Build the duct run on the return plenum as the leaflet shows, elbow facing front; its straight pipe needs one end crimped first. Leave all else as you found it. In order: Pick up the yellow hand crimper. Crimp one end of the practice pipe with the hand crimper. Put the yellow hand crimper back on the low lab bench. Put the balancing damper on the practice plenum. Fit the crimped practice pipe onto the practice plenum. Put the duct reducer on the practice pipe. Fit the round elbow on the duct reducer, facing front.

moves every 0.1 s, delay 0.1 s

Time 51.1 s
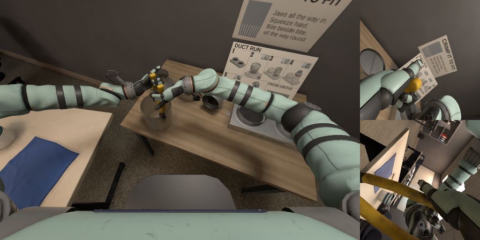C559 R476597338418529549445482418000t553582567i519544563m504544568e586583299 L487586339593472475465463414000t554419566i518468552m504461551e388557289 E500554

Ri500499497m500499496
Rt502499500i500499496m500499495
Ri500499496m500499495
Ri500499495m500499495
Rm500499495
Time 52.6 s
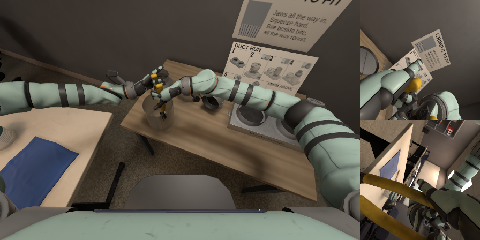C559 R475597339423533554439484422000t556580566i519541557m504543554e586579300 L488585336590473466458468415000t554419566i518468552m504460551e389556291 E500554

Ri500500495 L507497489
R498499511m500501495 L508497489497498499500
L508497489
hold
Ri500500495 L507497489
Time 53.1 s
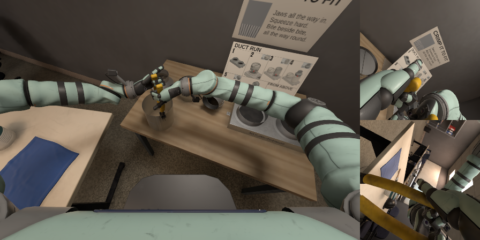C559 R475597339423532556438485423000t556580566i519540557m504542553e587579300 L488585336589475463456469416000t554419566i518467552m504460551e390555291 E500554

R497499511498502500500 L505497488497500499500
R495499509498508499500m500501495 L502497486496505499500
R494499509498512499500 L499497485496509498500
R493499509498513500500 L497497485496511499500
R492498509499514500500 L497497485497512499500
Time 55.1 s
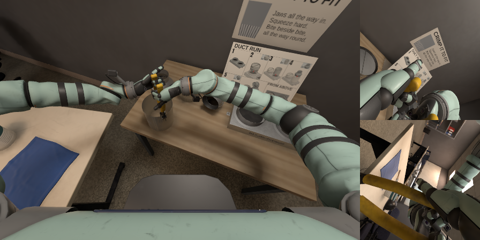C559 R475597339423533555438486423000t557580566i519538555m504541551e586584298 L488585336589474463456469416000t554419566i518467552m504460551e390555292 E500554

hold
hold
R494500510499506500500 L502498487497504499500
R492500509499514500500 L498498485496511499500
R490500509498515500500 L497498485496512499500
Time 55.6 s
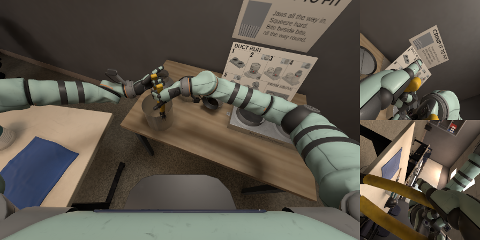C559 R475597339426532559434486426000t557580566i519539555m504541551e586583298 L487585336587475458452469418000t554419566i518467552m504460551e390553293 E500554

R490500507498514501500 L496498485496512499500
R495499507499509501500 L498498488496508499500
R496499504 L500498493
R499499498500499500500e501506499 L500499499500499500500
Re501506499
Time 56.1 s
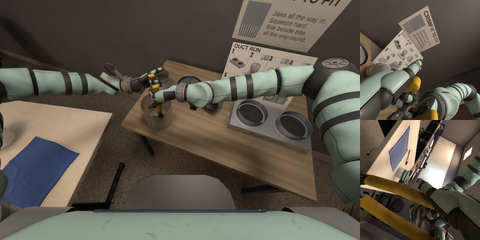C559 R474597340441533574420486442000t557580566i519538555m504541551e584556308 L484585334576474441435470430000t554419566i518467553m503460551e395551297 E500554

R499499499499498501500
L500498497
hold
R500499497500499501500 L500498499498497501500
R501498493501498501500 L498498503497496501500
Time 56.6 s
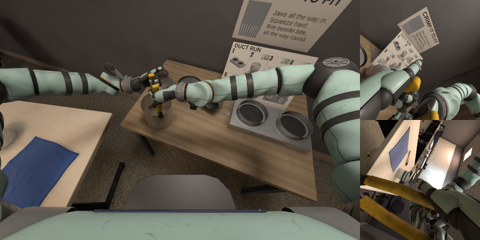C559 R474597340441533573420487442000t557580566i519538555m504540551e584556308 L484585334576475441436471429000t554419566i518468552m503461550e395551296 E500554

R495497487501494502500 L498498505495494500500
R492496488501491503500m500502495e507571479 L499497505494492500500
R499497498i501501495e505584470 L501497503494492500500
R504498502501496501500i501501495 L503497502495492500500
R502497500502495501500m501503495 L503496502496491500500
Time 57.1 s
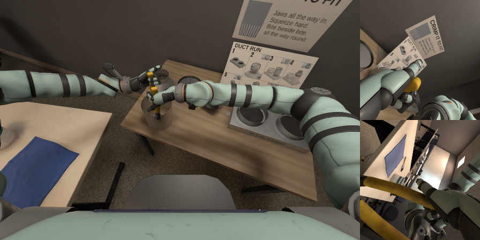C559 R472596337434531568426486434000t557580566i519537555m504539550e587576301 L483584337582470451442466425000t554419566i518468552m503462550e393552295 E500554

R501494499502493502500 L503494503496491500500
R503494499501492501500 L503494503497491500500
R504495500501491501500m500503495 L504495502498491500500
R504497501501491501500 L505496501499491500500
R505499501501492501500 L505498500499491500500
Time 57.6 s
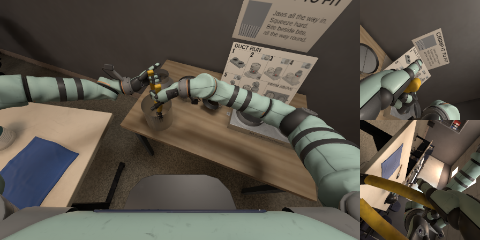C559 R474595338425529559435487425000t557580566i519537554m504539550e585587297 L485583340588468465454464419000t554419566i518468552m503462550e390553292 E500554

R504501502500492501500i500502495m500503495 L505500500499490501500
R503503503499492500500 L506502499500491501500
R502502503499493500500 L505502498500493501500
hold
L502498498
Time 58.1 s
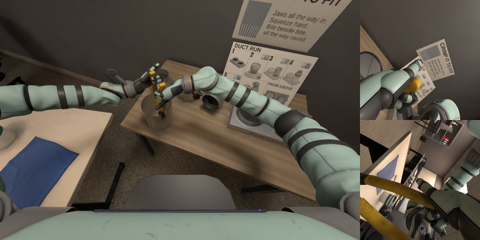C559 R476597339417531547447485416000t557580566i519537554m504539549e583588297 L487585342593470477467465412000t554419566i518468552m503462550e388559289 E500554

L502498498
hold
R499499499502502499500 L501498497499501498500
R500499498504506496500 L501497496501504495500
R501498498504507496500 L501496495501505494500
R500498499502504497500 L503497495501503497500
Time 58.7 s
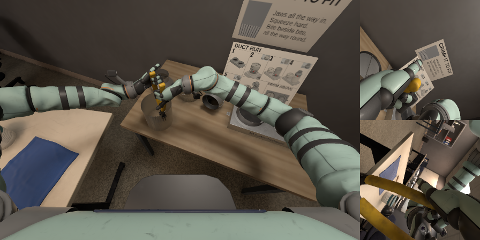C559 R476597339420532551444489418000t557580566i519537554m504539549e584586297 L487585341591467474464467413000t554419566i518468552m503462550e389559290 E500554

R497499503499501498500 L506498492501501500500
R493499510498500499500 L509497486501500502500
R492499511498500499500 L510497485501500502500
R494499508i500501495 L509497488
hold
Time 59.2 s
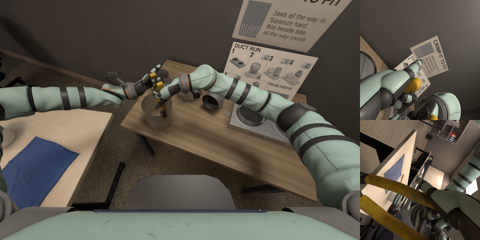C559 R475597340423537552441490420000t557580566i519537554m504539549e583583300 L487584339590470469461472412000t554419566i518468551m503462549e389559290 E500554

hold
hold
R495499509
hold
L510497490
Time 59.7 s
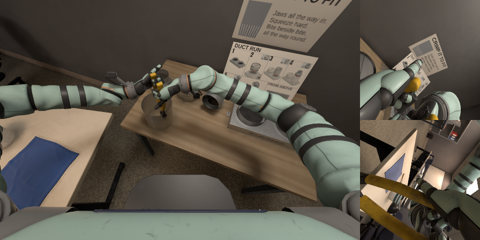C559 R475597340423536553440490421000t557580566i519537554m504539549e584584299 L487584338590471467459473413000t554419566i518468551m503462549e389558291 E500554

R494499510
L511497489
hold
R494499510499499499500m500503495
hold
L510497490
R493499509499502499500 L508497489496500497500
R492499508499506499500 L505497487496504497500
R492499507499509499500 L504497486496506498500
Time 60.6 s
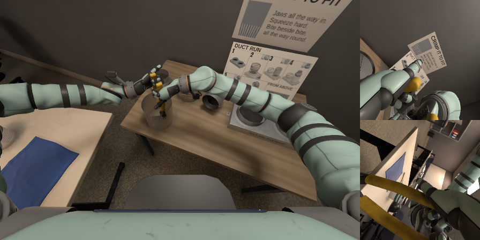C559 R474597340425536556438490422000t558580566i519537554m504538549e584583299 L487584338588471463456473415000t554419566i518468551m503462549e390558291 E500554

R492499507499509499500 L504497486496506498500
R494499506499506500500 L504497489496503498500
R497498504 L505497493
R500498500501500500500 L503497500494498497500
R503498495504499501500 L499497506492497496500
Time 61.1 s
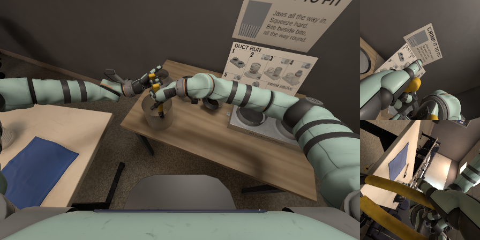C559 R473597340432536564429490430000t557580566i519537554m504538549e586579301 L486584336584470455447473420000t554419566i518468551m503462549e391555293 E500554

R507494494504493502500 L500494509493491497500
R510490497503485502500 L505489509495484498500
R509495502500482501500 L508494505498481500500
R506503507498482499500 L510503502500481502500m501496495
R498505510498487499500 L512504495501487503500
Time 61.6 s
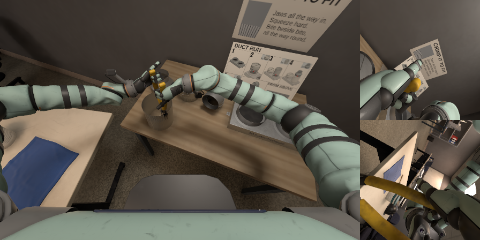C559 R477596339420534550445492417000t557579566i519537554m504538549e586583298 L487583342590465475464470412000t554419566i518468552m503463549e389559291 E500554

R491502513497494499500 L514501487501494503500
R491499510498499499500 L511498487
hold
hold
L511497491497498498500
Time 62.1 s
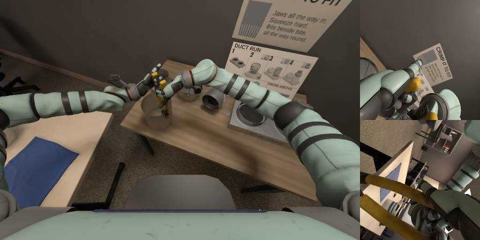C559 R476597341417536542451490413000t558580565i519537553m504538548e581583301 L489584340593471479471473408000t554419566i518468551m504463549e388564288 E500554

hold
hold
R490499507499506498500 L507497488496503497500
R488500505499514498500 L503497484496511497500
R488499504499517499500 L501497482496514497500
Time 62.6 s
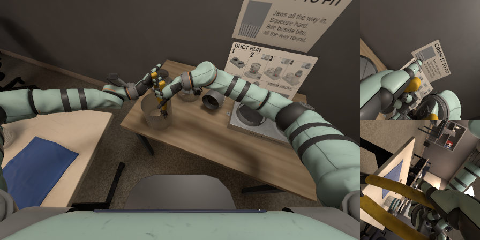C559 R475597340421536549444491417000t558580565i519537553m504538548e582583300 L488584339592471472464473411000t554419566i518468551m504463549e388561289 E500554

R489499504499516499500 L501497483496514498500
R492499505499509500500 L502497488496508498500
R497498503 L503497494
R501498498502500501500 L502498500494498497500
R504497494504499502500 L499497506492496497500
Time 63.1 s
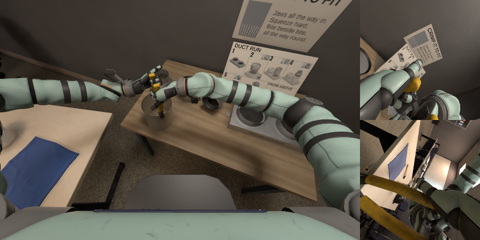C559 R473597340431536563430490429000t558579566i519537554m504538549e586579300 L486584336584469455447473419000t554419566i518468551m504463549e391555293 E500554

R507493495504492501500 L501493509493490497500
R509490499502485501500 L505489509495484498500
R509497503500482500500 L508496505498481500500m501496495
R506504507498482499500 L510504501500482502500
R497505511497489499500 L513504493501489503500
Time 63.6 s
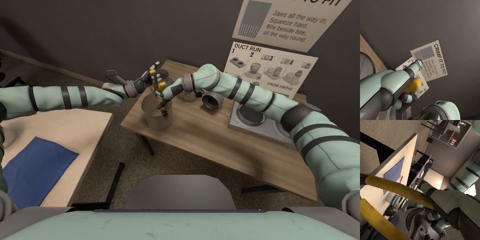C559 R477596339419534549446492416000t557579566i519537554m504538549e585583299 L487583342591465476465470411000t554419566i518468552m504463549e389560290 E500554

R490501513497496499500 L514500486501495503500
R492499508 L510498488
R493498508 L511497488
hold
L510497491497498498500
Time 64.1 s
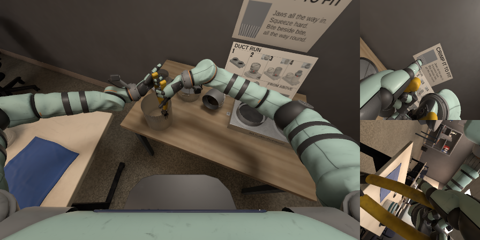C559 R476597341417536542452490413000t558579565i519537553m504538548e581582301 L489584340593471480471473408000t554419566i518468551m504463548e388564288 E500554

hold
hold
R491499506499507498500 L507497488496504497500
R489499504499515498500 L503497484496512497500
R488499504499517499500 L501496482496514497500
